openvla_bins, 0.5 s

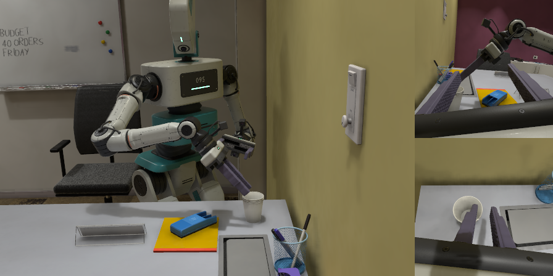R 119 158 1331, 67 74 4, -23 27 -94, 26. L 85 46 1502, -23 13 -97, -94 -29 18, 98. Camera 1381, -4 -96 -26

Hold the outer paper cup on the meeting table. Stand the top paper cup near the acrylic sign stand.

129 129 128 128 127 127 46 163 170 104 173 126 82 187
